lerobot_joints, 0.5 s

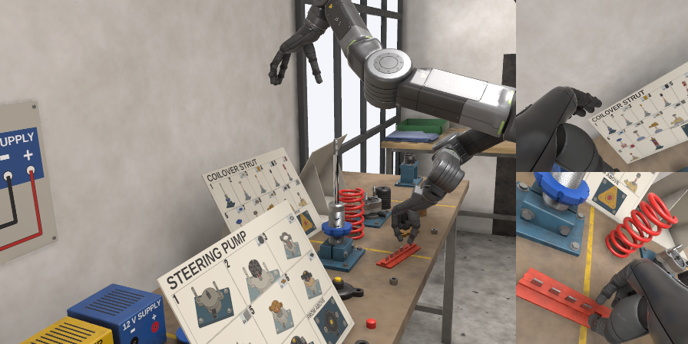R joints 58 25 -93 122 21 -108 112, 352 -67 50, 0 0 -100, 93 -36 0, 6, tips 15 32 124, 16 61 125, 6 44 74, -10 40 66, -22 39 59. L joints 105 3 -50 51 46 -101 35, 614 48 501, 0 0 -100, -100 0 0, 96, tips 15 12 123, 21 -106 124, 4 -106 125, -13 -107 122, -28 -104 102. Torso joints 319. Base. Camera 78 1254 567, 47 -85 -23, -88 -48 -5
{"right_j1.pos": 57.7, "right_j2.pos": 25.3, "right_j3.pos": -93.5, "right_j4.pos": 122.2, "right_j5.pos": 20.7, "right_j6.pos": -107.9, "right_j7.pos": 112.3, "right_grip.pos": 6, "right_thumb_x.pos": 15.2, "right_thumb_y.pos": 31.6, "right_thumb_z.pos": 124.3, "right_index_x.pos": 15.5, "right_index_y.pos": 61.4, "right_index_z.pos": 125.3, "right_middle_x.pos": 6.2, "right_middle_y.pos": 43.5, "right_middle_z.pos": 74.1, "right_ring_x.pos": -10.0, "right_ring_y.pos": 40.1, "right_ring_z.pos": 66.3, "right_little_x.pos": -21.8, "right_little_y.pos": 39.4, "right_little_z.pos": 59.4, "left_j1.pos": 104.8, "left_j2.pos": 2.6, "left_j3.pos": -49.8, "left_j4.pos": 50.8, "left_j5.pos": 46.4, "left_j6.pos": -101.3, "left_j7.pos": 35.0, "left_grip.pos": 100, "left_thumb_x.pos": 15.1, "left_thumb_y.pos": 12.0, "left_thumb_z.pos": 123.1, "left_index_x.pos": 21.1, "left_index_y.pos": -105.7, "left_index_z.pos": 124.2, "left_middle_x.pos": 4.0, "left_middle_y.pos": -106.2, "left_middle_z.pos": 125.3, "left_ring_x.pos": -12.5, "left_ring_y.pos": -106.9, "left_ring_z.pos": 121.5, "left_little_x.pos": -28.1, "left_little_y.pos": -104.4, "left_little_z.pos": 102.2, "t1.pos": 319.5, "forward.pos": 0.0, "left.pos": 0.0, "turn_left.pos": 0.0}

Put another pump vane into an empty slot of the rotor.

{"right_j1.pos": 57.3, "right_j2.pos": 24.7, "right_j3.pos": -93.6, "right_j4.pos": 120.2, "right_j5.pos": 20.3, "right_j6.pos": -106.7, "right_j7.pos": 111.9, "right_grip.pos": 6, "right_thumb_x.pos": 15.4, "right_thumb_y.pos": 32.0, "right_thumb_z.pos": 124.1, "right_index_x.pos": 15.1, "right_index_y.pos": 61.2, "right_index_z.pos": 125.8, "right_middle_x.pos": 5.8, "right_middle_y.pos": 43.8, "right_middle_z.pos": 73.8, "right_ring_x.pos": -10.0, "right_ring_y.pos": 40.1, "right_ring_z.pos": 66.5, "right_little_x.pos": -21.1, "right_little_y.pos": 39.5, "right_little_z.pos": 58.5, "left_j1.pos": 104.8, "left_j2.pos": 2.6, "left_j3.pos": -49.8, "left_j4.pos": 50.7, "left_j5.pos": 46.4, "left_j6.pos": -101.3, "left_j7.pos": 35.0, "left_grip.pos": 100, "left_thumb_x.pos": 15.1, "left_thumb_y.pos": 12.0, "left_thumb_z.pos": 123.1, "left_index_x.pos": 21.1, "left_index_y.pos": -105.7, "left_index_z.pos": 124.2, "left_middle_x.pos": 4.0, "left_middle_y.pos": -106.2, "left_middle_z.pos": 125.3, "left_ring_x.pos": -12.5, "left_ring_y.pos": -106.9, "left_ring_z.pos": 121.5, "left_little_x.pos": -28.1, "left_little_y.pos": -104.4, "left_little_z.pos": 102.2, "t1.pos": 319.5, "forward.pos": 0.0, "left.pos": 0.0, "turn_left.pos": 0.0}
